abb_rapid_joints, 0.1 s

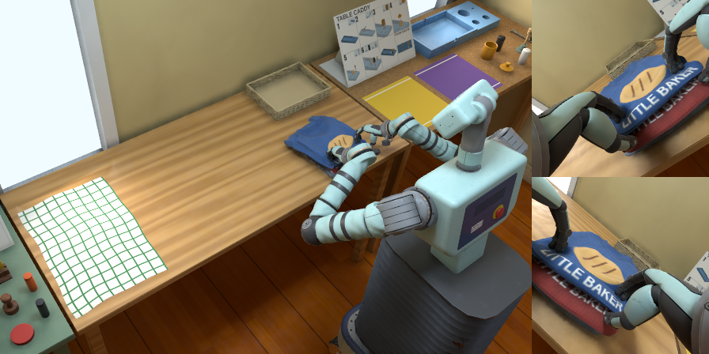R joints 38 26 -28 123 49 -108 83, 500 -81 60, 13 20 -97, 99 8 14, 33, tips 13 17 104, 18 62 105, 3 62 105. L joints 46 29 -42 125 51 -120 111, 481 56 60, 15 -18 -97, -99 -8 -14, 34, tips 13 -16 105, 18 -62 105, 3 -63 105. Torso joints 189. Base. Camera -445 1174 1491, 52 -44 -73, -60 -80 6
T_ROB_R: MoveAbsJ [37.8,25.6,-27.7,123.5,49.4,-108.4,82.8], vmax, fine, tool0;
T_ROB_R: g_MoveTo 32.5;
T_ROB_R: Set_thumb [12.6,16.7,104.5];
T_ROB_R: Set_index [17.9,61.9,105.3];
T_ROB_R: Set_middle [3.2,61.8,105.0];
T_ROB_L: MoveAbsJ [46.1,29.3,-42.0,125.3,50.8,-119.7,111.0], vmax, fine, tool0;
T_ROB_L: g_MoveTo 33.6;
T_ROB_L: Set_thumb [12.6,-16.3,104.6];
T_ROB_L: Set_index [17.7,-62.4,105.3];
T_ROB_L: Set_middle [3.4,-62.7,105.4];
Set_torso [189.2];
Set_base [0.0,0.0,0.0];

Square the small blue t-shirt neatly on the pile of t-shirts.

T_ROB_R: MoveAbsJ [36.3,26.6,-29.1,124.6,43.3,-103.0,81.0], vmax, fine, tool0;
T_ROB_R: g_MoveTo 23.4;
T_ROB_R: Set_thumb [12.5,21.4,104.5];
T_ROB_R: Set_index [17.9,57.5,105.3];
T_ROB_R: Set_middle [3.1,57.3,105.1];
T_ROB_L: MoveAbsJ [45.7,30.2,-43.7,125.9,46.1,-116.8,110.4], vmax, fine, tool0;
T_ROB_L: g_MoveTo 24.1;
T_ROB_L: Set_thumb [12.6,-20.9,104.6];
T_ROB_L: Set_index [17.7,-58.0,105.3];
T_ROB_L: Set_middle [3.6,-58.1,105.3];
Set_base [0.1,-0.1,0.0];
